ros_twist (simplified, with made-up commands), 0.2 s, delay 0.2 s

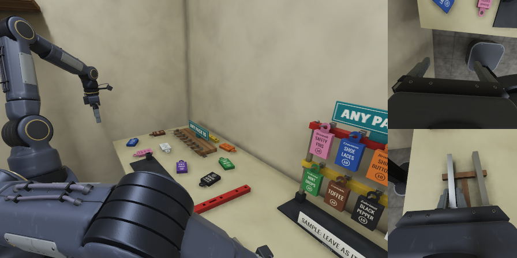R 482 -407 20, 0 71 -71, 100 -1 0, 18. L 290 508 224, 0 0 -100, 0 -100 0, 110. Base. Camera 246 -620 559, 45 81 -38, 87 -49 -2

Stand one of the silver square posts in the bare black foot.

right_twist: {linear: {x: -0.002, y: -0.004, z: 0.066}, angular: {x: 0.00, y: 0.00, z: 0.00}}
right_gripper: {position: 0.000}
left_twist: {linear: {x: 0.000, y: 0.000, z: 0.000}, angular: {x: 0.00, y: 0.00, z: 0.00}}
left_gripper: {position: 0.110}
cmd_vel: {linear: {x: 0.000, y: 0.000}, angular: {z: 0.00}}
